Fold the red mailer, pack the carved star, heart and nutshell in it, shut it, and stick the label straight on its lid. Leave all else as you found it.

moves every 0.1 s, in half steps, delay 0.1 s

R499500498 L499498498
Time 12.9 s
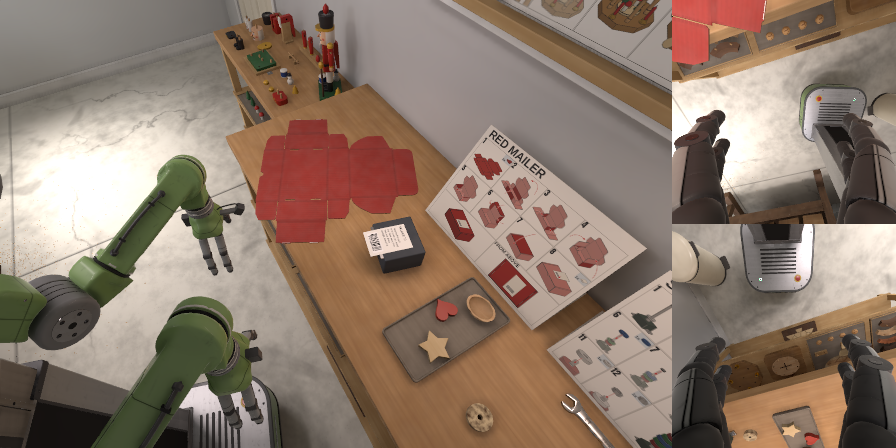C557 R449677285500600500481500598126t518426647i518574647m482574647r482426647e405629223 L417694368500600500519500402126t518574647i518426647m482426647r482574647e376641304

hold
L499500498
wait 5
B499504499
B498509498
B498514497
B497519497
B496524496
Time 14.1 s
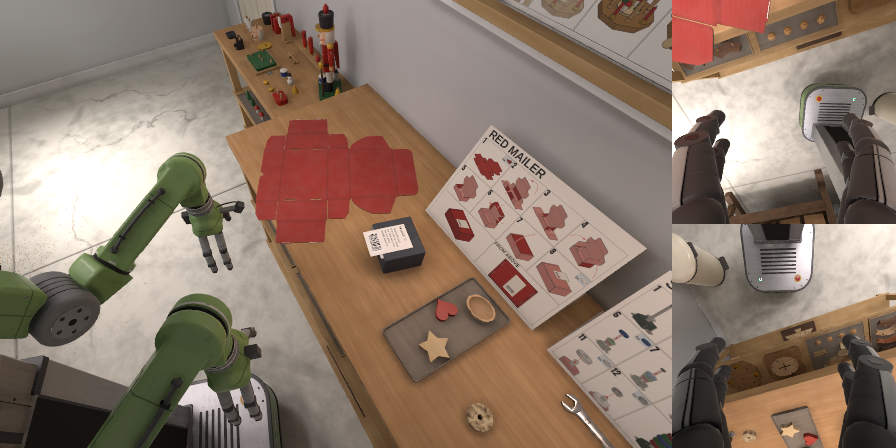C557 R448677287500600500482500598126t518426647i518574647m482574647r482426647e404629226 L417694370500600500519500402126t518574647i518426647m482426647r482574647e375641307

B495529495
B494533494
B493537493
B493541492
B493545491
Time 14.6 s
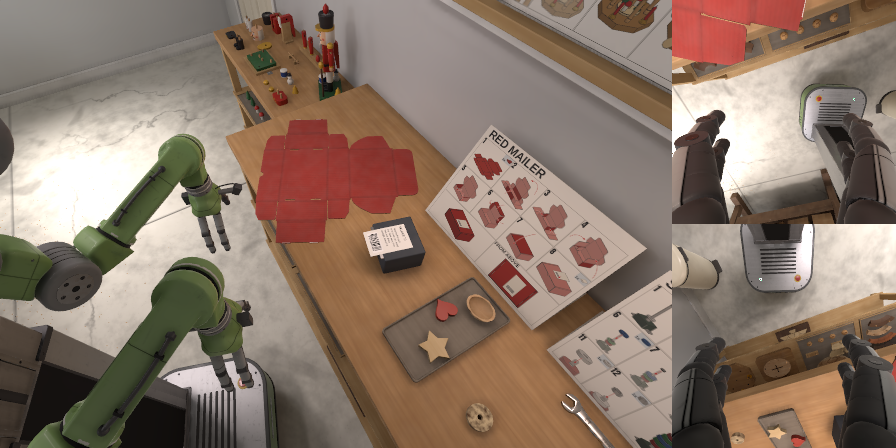C557 R442677302500600500483500599126t518426647i518574647m482574647r482426647e397629241 L413694386500600500517500401126t518574647i518426647m482426647r482574647e370641323

B492549491
B491552491
B491555490
B491557489
B490560489
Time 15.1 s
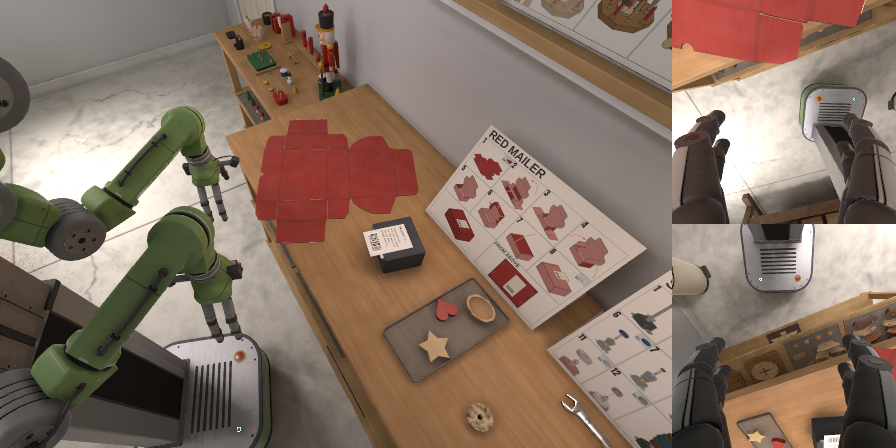C557 R435677322500600500487500599126t518426647i518574647m482574647r482426647e387629266 L409694407500600500513500401126t518574647i518426647m482426647r482574647e362641349

B489561489
B489562488
B490563488
B490564488
B489565488
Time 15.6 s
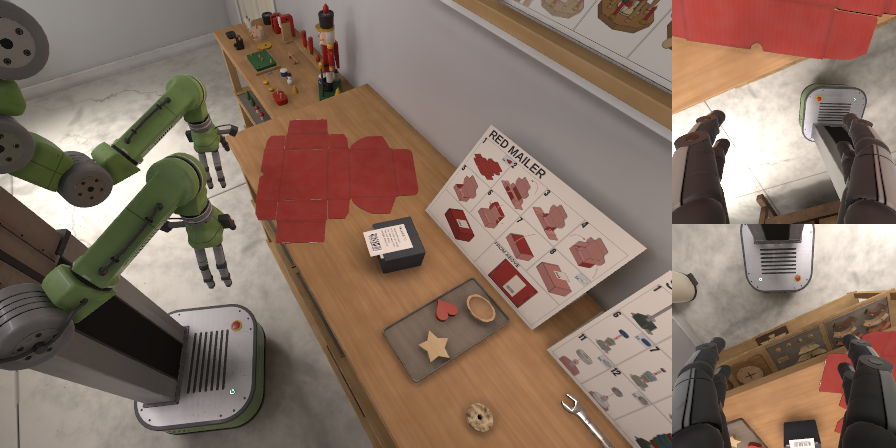C557 R425677355500600500491500600126t518426647i518574647m482574647r482426647e376629298 L403694440500600500509500400126t518574647i518426647m482426647r482574647e355641381

B489564488
B489563489
B490562489
B490561489
B490558489
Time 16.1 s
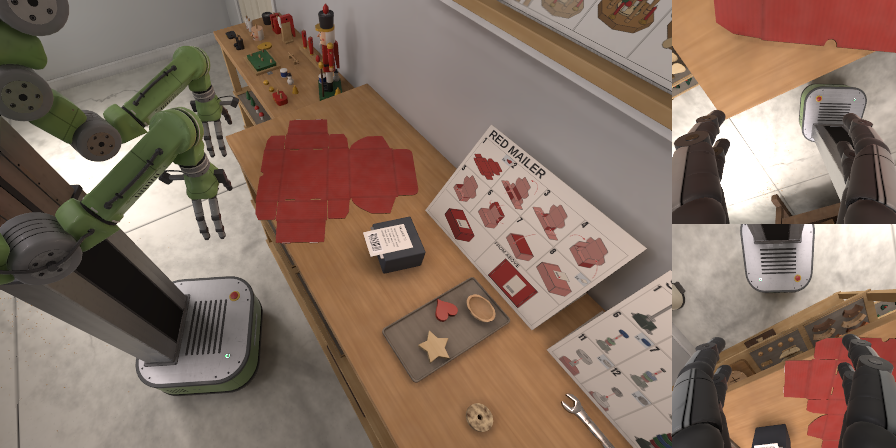C557 R417677386500600500496500600126t518426647i518574647m482574647r482426647e365629331 L399694473500600500504500400126t518574647i518426647m482426647r482574647e348641415

B491556489
B491554490
B491551491
B492547491
B493544492
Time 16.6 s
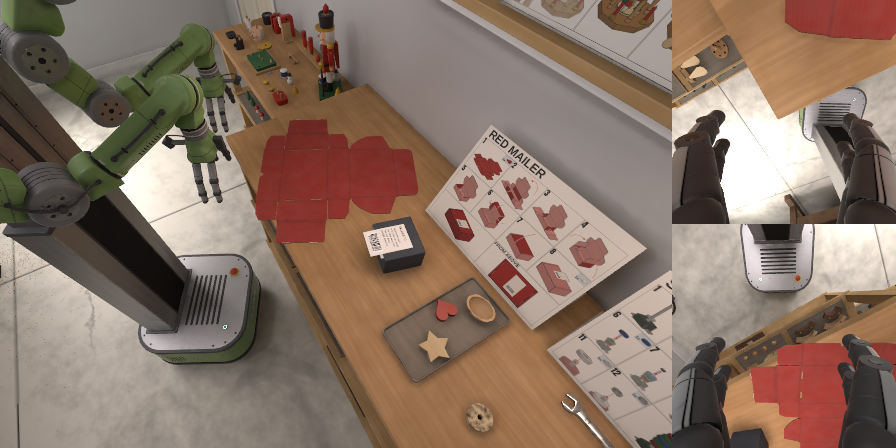C557 R412677410500600500499500600126t518426647i518574647m482574647r482426647e357629360 L397694498500600500501500400126t518574647i518426647m482426647r482574647e343641445

B493540493
B494536493
B495531494
B496526495
B496521496
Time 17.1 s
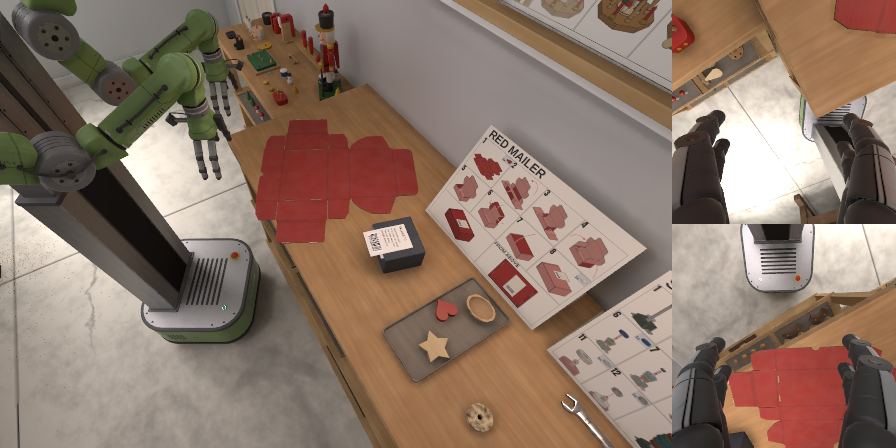C557 R408677432500600500503500600126t518426647i518574647m482574647r482426647e353629380 L396694520500600500498500400126t518574647i518426647m482426647r482574647e341641466

B497517497
B498512498
B499507499
hold
hold
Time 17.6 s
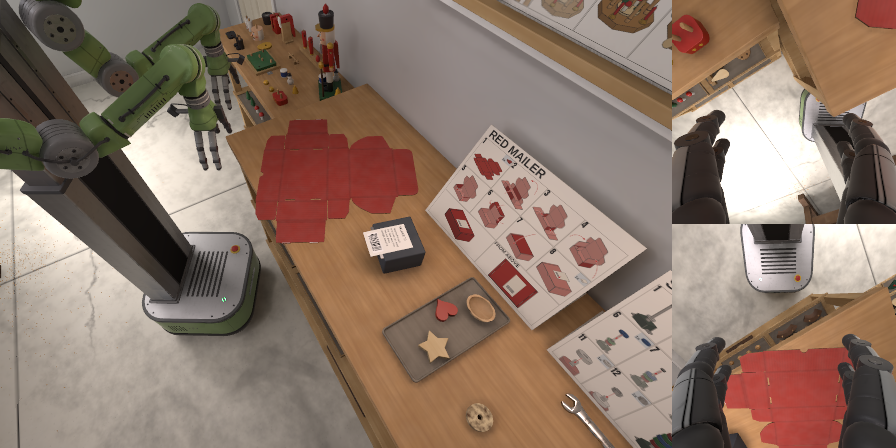C557 R407677439500600500504500600126t518426647i518574647m482574647r482426647e351629388 L395694527500600500497500400126t518574647i518426647m482426647r482574647e340641474

hold
hold
hold
hold
hold
